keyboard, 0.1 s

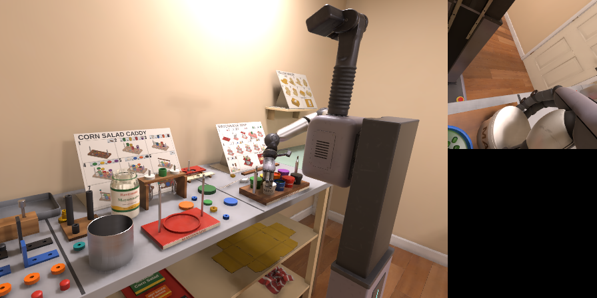R 226 392 1048, 1 100 1, -25 1 -97, 52, tips 13 2 105, 20 67 105, 5 67 105, -8 37 47. Base. Camera 1317, 1 23 97, 100 -6 0

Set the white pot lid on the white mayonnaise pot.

> x15 thumb 0 -6 1 index 0 3 1 middle 0 2 1
